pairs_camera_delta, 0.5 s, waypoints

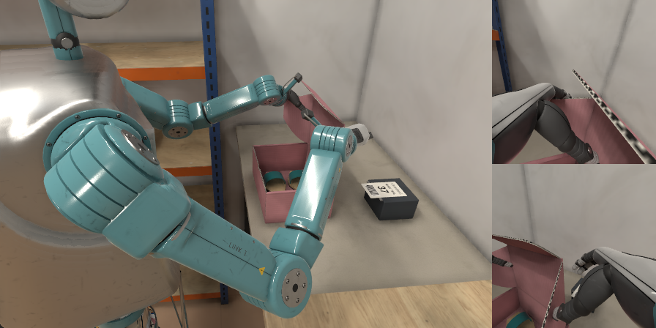R 246 -52 825, -6 20 98, 93 -35 13, 80, tips 14 -1 124, 21 94 125, 4 94 125. L 196 -193 1085, 76 44 48, 19 56 -81, 96, tips 15 12 123, 22 -106 124, 4 -107 125. Base. Camera 664, 0 -85 -52

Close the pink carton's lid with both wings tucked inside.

R: position x=-28 y=-23 z=+42 rotation rx=+0.6 ry=-11.3 rz=-7.1 thumb thumb_x=+1 thumb_y=+0 thumb_z=+0 index index_x=+0 index_y=+0 index_z=+0 middle middle_x=+0 middle_y=+0 middle_z=+0 | L: position x=-36 y=+32 z=-38 rotation rx=+0.6 ry=-1.2 rz=-3.5 thumb thumb_x=+0 thumb_y=+0 thumb_z=+0 index index_x=-1 index_y=+1 index_z=+0 middle middle_x=-1 middle_y=-1 middle_z=+0
